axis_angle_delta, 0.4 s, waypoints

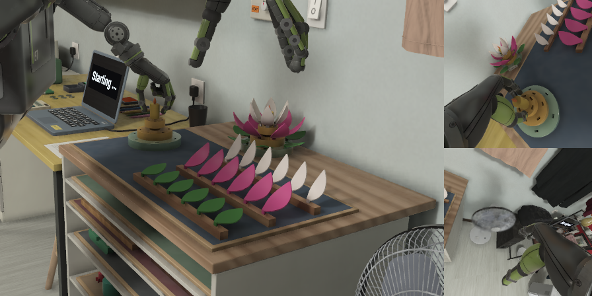R 421 -379 386, 0 -1 -100, 100 0 0, 96, tips 15 -12 123, 21 106 124, 4 106 125, -13 107 122, -28 104 102. L 286 514 110, -1 0 -100, -100 8 1, 37, tips 15 -21 124, 24 -73 125, 6 -73 126, -10 -40 66, -21 -39 59. Base. Camera 334 -1085 493, 9 95 -29, 100 -8 4

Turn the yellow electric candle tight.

right position: 0.0 0.0 0.0
left position: 0.0 0.0 0.0; rotation: 0.00 0.01 1.00 27.6; gripper: 3.6; thumb: 0.0 0.0 0.0; index: 0.0 0.0 0.0; middle: 0.0 0.0 0.0; ring: 0.0 0.0 0.0; little: 0.0 0.0 0.0
base: 0.0 0.0 0.0
